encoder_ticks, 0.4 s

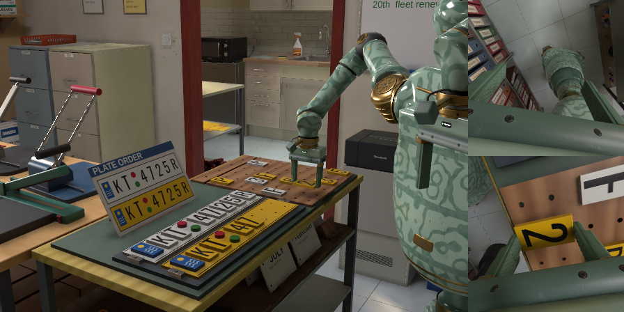R joints 52 126 -100 116 -94 44 -61, 105 -583 68, 1 1 -100, 56 -83 0, 75. L joints 138 59 -107 119 160 -121 100, 364 266 357, 0 0 -100, 0 -100 0, 110. Torso joints 374. Base. Camera 939 810 629, -37 -89 -28, -92 38 -1
2636,3480,912,3373,973,2547,1352,75,3620,2719,831,3400,3868,674,3184,110,374,0,0,2048

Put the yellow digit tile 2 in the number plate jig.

2594,3358,1100,3406,852,2685,1549,65,3620,2719,831,3400,3868,674,3184,110,374,0,0,2048
